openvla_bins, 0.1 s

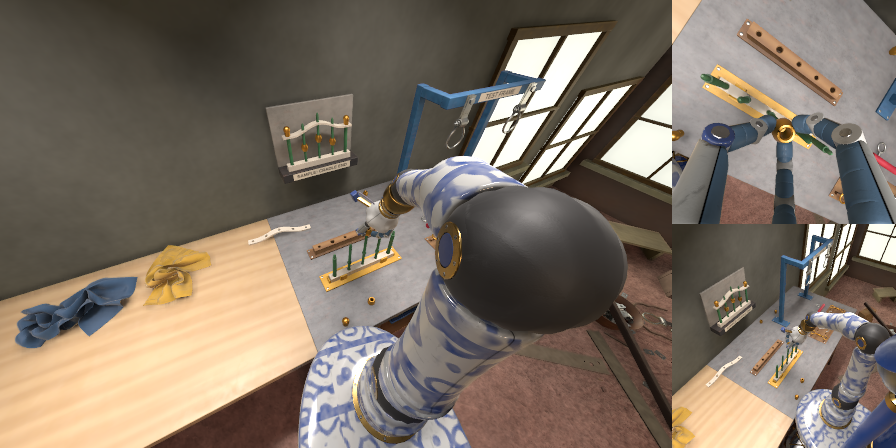R 101 18 690, -21 38 90, 86 -37 35, 20, tips 0 -18 146, 16 9 146, -15 9 146. Base. Camera 728, 0 -69 -72

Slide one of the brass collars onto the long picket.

128 132 132 128 128 128 8 128 128 128 128 128 128 128 128 128 128 128 128
